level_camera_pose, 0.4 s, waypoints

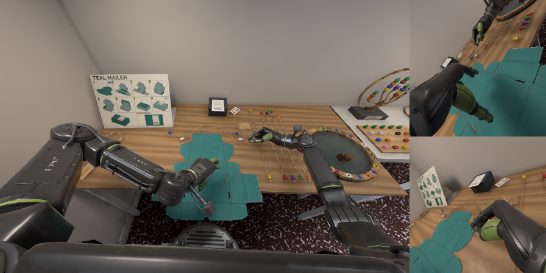R 229 532 424, -90 42 -13, -12 3 99, 0, tips 15 42 124, 23 51 125, 6 50 125, -10 41 60, -21 40 55. L 17 523 227, 13 98 17, -61 21 -77, 96, tips 16 12 123, 24 -105 125, 7 -106 126, -10 -40 66, -22 -39 59. Base. Head 2 50. Camera 1417, 0 77 64, 100 0 0
R557633356410542487488503599000t500500500i500500500m500500500r500500500l500500500 L504631307513598517439521423096t500500500i500500500m500500500r500500500l500500500 B500500500 E500500

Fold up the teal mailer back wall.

Rt500504499i500497499m500498499r500499500 L504631307513598517440521423042t551392456i503465476m497458482r493410545l485443543 B499500500
